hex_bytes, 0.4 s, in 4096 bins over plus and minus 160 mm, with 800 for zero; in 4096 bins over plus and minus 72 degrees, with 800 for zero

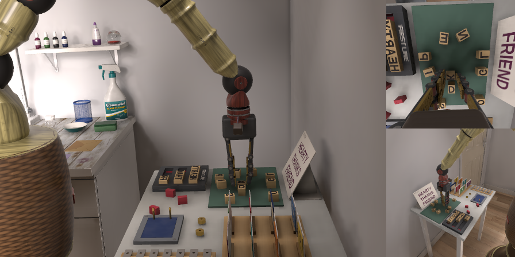R 107 506 1290, 0 100 0, 100 0 -8, 30. Base. Camera 550, -2 27 96, 100 6 0

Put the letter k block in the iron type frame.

7FB7FD810800800800D1F800800800
